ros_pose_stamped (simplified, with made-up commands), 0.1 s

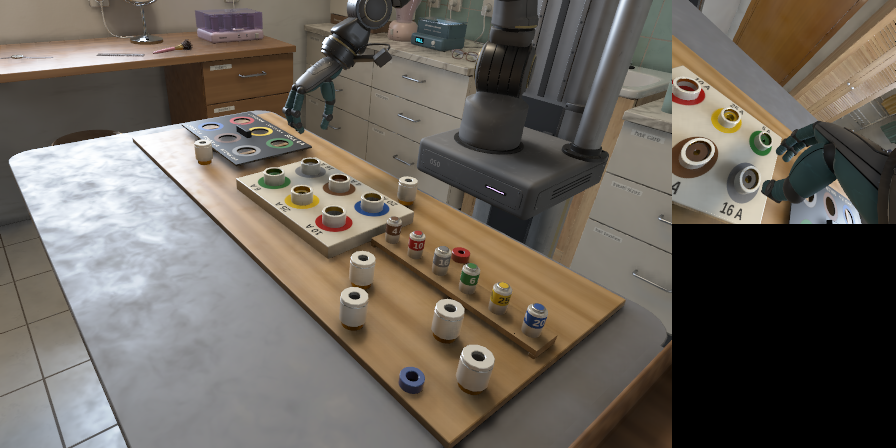R 470 -100 124, 0 0 -100, 97 -23 0, 34, tips 12 16 105, 20 63 105, 6 63 105. Base. Camera 948 553 408, -55 -66 -52, -78 62 4
pose: {position: {x: 0.4700, y: -0.1000, z: 0.1242}, orientation: {x: -0.785, y: -0.620, z: -0.002, w: 0.000}}
gripper: {position: 0.0345}
thumb: {thumb_x: 0.0122, thumb_y: 0.0157, thumb_z: 0.1046}
index: {index_x: 0.0198, index_y: 0.0627, index_z: 0.1051}
middle: {middle_x: 0.0058, middle_y: 0.0630, middle_z: 0.1048}
base: {forward: 0.0000, left: 0.0000, turn_left: 0.000}

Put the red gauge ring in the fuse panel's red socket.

pose: {position: {x: 0.4699, y: -0.1004, z: 0.1277}, orientation: {x: -0.787, y: -0.617, z: -0.002, w: 0.000}}
thumb: {thumb_x: 0.0124, thumb_y: 0.0154, thumb_z: 0.1046}
index: {index_x: 0.0198, index_y: 0.0626, index_z: 0.1051}
middle: {middle_x: 0.0058, middle_y: 0.0629, middle_z: 0.1049}
base: {forward: -0.0001, left: 0.0000, turn_left: 0.000}
